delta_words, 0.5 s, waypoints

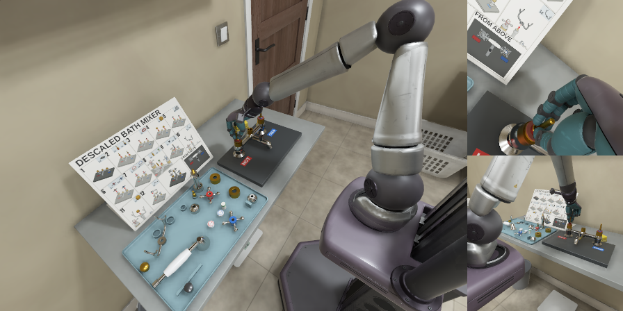R -34 559 669, 0 100 0, -81 0 59, 1, tips 16 39 123, 23 54 124, 6 56 125, -10 40 66, -22 40 59. Base. Camera 1504, -6 71 71, 100 9 0

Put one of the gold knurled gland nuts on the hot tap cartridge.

R right 5 down 13 near 2 close 1t503522491i498489496m499488493r500500495l501501495 B500500500
